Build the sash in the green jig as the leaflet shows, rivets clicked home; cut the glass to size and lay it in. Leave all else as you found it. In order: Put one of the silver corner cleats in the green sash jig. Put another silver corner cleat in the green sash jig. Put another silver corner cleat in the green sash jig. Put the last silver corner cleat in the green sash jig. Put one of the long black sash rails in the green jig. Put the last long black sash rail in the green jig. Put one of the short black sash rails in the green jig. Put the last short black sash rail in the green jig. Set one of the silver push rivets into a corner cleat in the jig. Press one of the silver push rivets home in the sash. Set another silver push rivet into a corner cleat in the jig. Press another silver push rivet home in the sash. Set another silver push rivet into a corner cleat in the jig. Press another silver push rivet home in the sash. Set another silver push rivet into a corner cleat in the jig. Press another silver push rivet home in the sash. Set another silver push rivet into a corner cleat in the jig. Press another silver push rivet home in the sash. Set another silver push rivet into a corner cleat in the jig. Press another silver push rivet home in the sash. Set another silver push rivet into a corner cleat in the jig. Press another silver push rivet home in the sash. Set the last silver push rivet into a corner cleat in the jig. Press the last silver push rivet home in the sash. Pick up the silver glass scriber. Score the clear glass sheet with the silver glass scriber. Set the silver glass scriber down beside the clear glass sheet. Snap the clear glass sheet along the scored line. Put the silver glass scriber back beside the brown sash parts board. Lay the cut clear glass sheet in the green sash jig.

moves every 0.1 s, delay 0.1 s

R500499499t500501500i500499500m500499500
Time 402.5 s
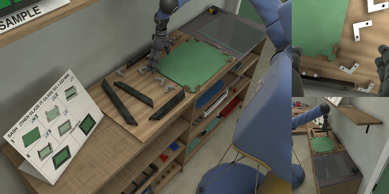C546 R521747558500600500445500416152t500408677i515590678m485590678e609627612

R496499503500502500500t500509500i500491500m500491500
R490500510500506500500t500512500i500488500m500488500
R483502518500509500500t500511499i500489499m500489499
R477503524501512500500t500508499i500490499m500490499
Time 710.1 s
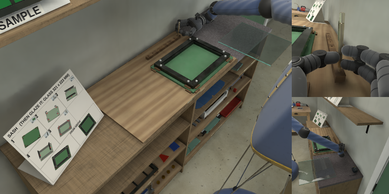C546 R555757646416508446446490583002t500487659i515511660m485512660e664683589

Rt500496500i500505500m500504500
Rt500493500i500509500m500508500
Rt500492500i500509500m500509500
hold
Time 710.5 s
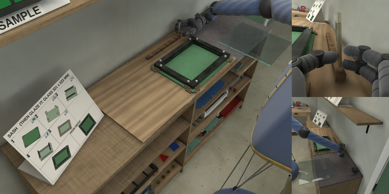C546 R555758646416508446446491583012t500482659i515516660m485516660e664683589

hold
hold
hold
hold
R500498497502500498500
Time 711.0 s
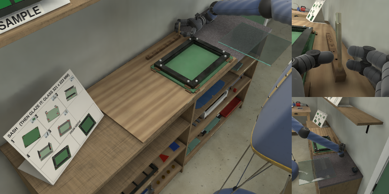C546 R555758646416508446446491583024t500476659i515522660m485523661e664683589

R499499497505501493500
R499498497509502486500
R498498496513502481500
R498498496516503478500
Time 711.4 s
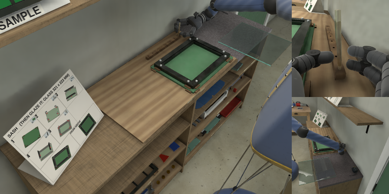C546 R554759646418530450446490583024t500476659i515522660m485523661e674675592

R498499496517503476500
R500498497517503475500
R500498498516503475500
R501498499516503476500e490474508
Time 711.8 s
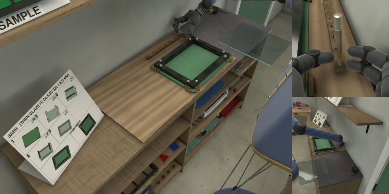C546 R554760646431563464446490584024t500476659i515522660m485523661e681664594

R501498499516502476500
R501498500516503475500
R501499499516503475500
R500500499516503475500
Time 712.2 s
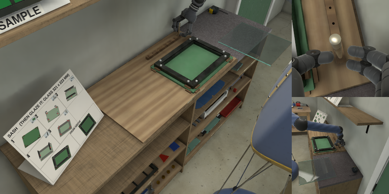C546 R555762647461591487447489584024t500476659i515522660m485523661e675653597

R500501499516503475500
R499501498514502477500e449492501
R499500498512502481500
R500499499509502486500
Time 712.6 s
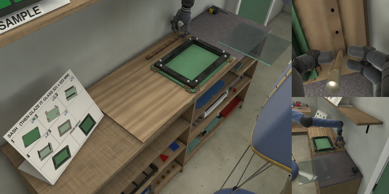C546 R556763648489599506447489584024t500476659i515522660m485523661e662650598

R501499499506501490500
R500499498504500494500
hold
hold
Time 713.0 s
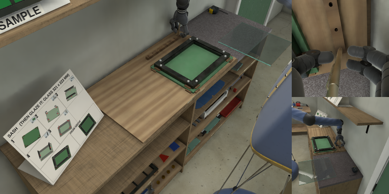C546 R557763648501599514446489584024t500476659i515522660m485523661e652649597

R500498498
hold
R500500498501500500500
R500503498502500501500
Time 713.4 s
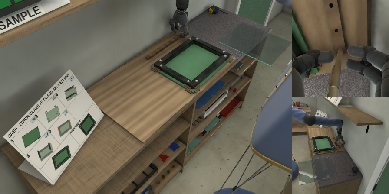C546 R556763648502599514446489584024t500476659i515522660m485523661e652649597

R501504499503500502500
R501503499504500502500
R501502499503500502500
hold
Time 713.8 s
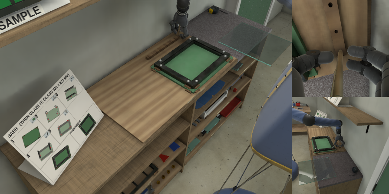C546 R556765648499598519446484583024t500476659i515522660m485523661e654650598

R501501499
hold
hold
R501501499
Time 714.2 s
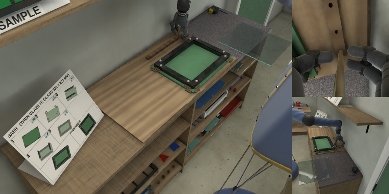C546 R556765648499598519447483583024t500476659i515522660m485523661e655650598

hold
R502501500
R502501501
hold
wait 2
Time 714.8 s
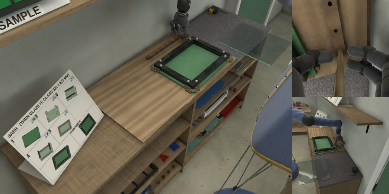C546 R557765648499598519447483583024t500476659i515522660m485523661e655650598

Rt500507500i500495500m500494500
hold
Ri500495500m500494500
Rt500503500i500495500m500494500
Rt500502500i500495500m500494500
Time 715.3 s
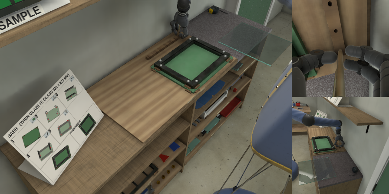C546 R557765648499598519447483583012t500483659i515517660m485517661e655650598

Rt500503500i500495500m500494500
Rt500504500i500495500m500494500
Rt500504500i500495500m500494500
Rt500499500i500495500
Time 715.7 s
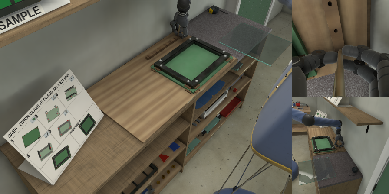C546 R557765648499598519447483583002t500486659i515512660m485510661e655650598

Rt500503497i500497498m500497498
Rt500511492i500492494m500493494
Rt500518488i500487491m500488491
Rt500518488i500485490m500489492
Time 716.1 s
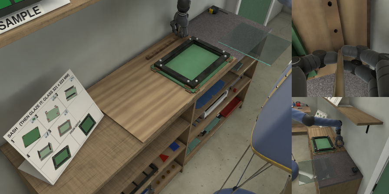C546 R557765648499598519447483583000t500487658i515511660m485503657e655650598

Rt500519488i500482490m500491496
Rm500492496
Ri500481489
R501501500t500519487m500491494
R501499500i500480488
R501494499
R502487498
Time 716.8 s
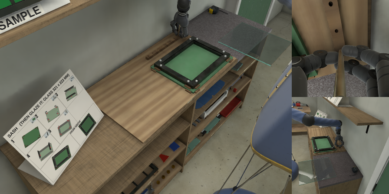C546 R557765648499598519447484583000t500488658i515511661m485499656e655650598

R505477497
R513468497
R523462499
R533462501499498499500e526477503
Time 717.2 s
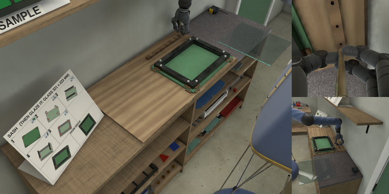C546 R561755648499598519447483583000t500489659i515512661m485499657e664645598

R540468502496495498500e528473502
R546479501493492497500
R551490500490488496500
R553498498490487497500t500519487i500478487m500491494e528490499
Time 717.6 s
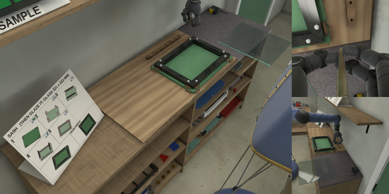C546 R576744648499599515441488580000t500489659i515512661m485499657e675637599

R552501494491488498500e529489498
R551501488493491498500e533495495
R550502482495495499500
R548504477
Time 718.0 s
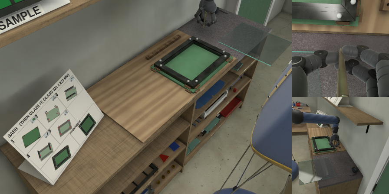C546 R602745644502600502427500568000t500489659i515512662m485499657e697633595

R547505475499499499500t500517488i500479487m500492494
R546505474t500515490i500480488m500493495
R546505474t500517489i500479487m500492495
R546505474t500519487i500478486m500490494
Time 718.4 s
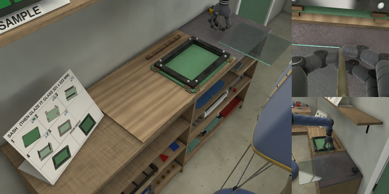C546 R620748635502600501426501567000t500489659i515512662m485499657e712633591

R546505474t500518488m500491494
R546506474
R545508475t500516489i500479487m500493494
R536513480t500513492i500482489m500495496
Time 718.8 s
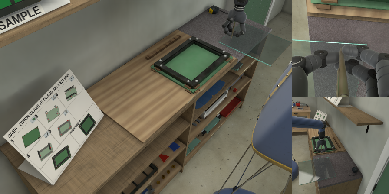C546 R642752622502600501426501567000t500489659i515512662m485499657e736631580

R522521487t500510494i500484491m500497498e513502492
R510523493t500509495i500485491m500498498
R503517497
R501508498t500511493i500484490m500496497
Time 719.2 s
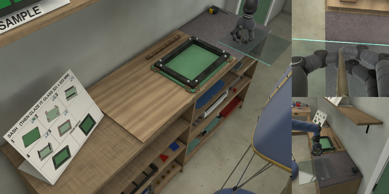C546 R651761618502600500426502567000t500489659i515512662m485500658e739632578

Rt500509495i500486492m500498499
R501498498
Rm500498498
Ri500486491
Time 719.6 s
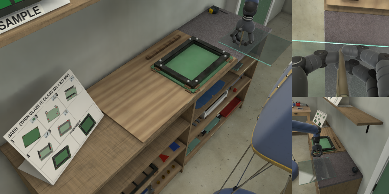C546 R651762617502600500426502567000t500489660i515511662m485500658e739632578

hold
hold
R499499499
hold
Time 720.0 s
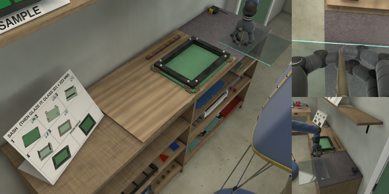C546 R651762618502600500426502567000t500489660i515511662m485500657e739632578

R500498499
hold
hold
R501503499500500503500
R502507499500500504500
